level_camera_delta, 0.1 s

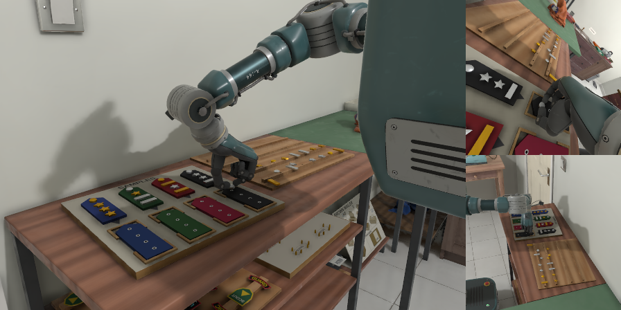R -2 301 702, 1 100 0, 79 0 62, 3, tips 18 33 107, 18 58 108, 6 45 63, -10 43 56, -22 42 51. Base. Camera 1175, 0 30 95, 100 1 0

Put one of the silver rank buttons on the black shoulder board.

R500504500500500500497t500505497i501493496m500500500r500500500l500500500 B500500500
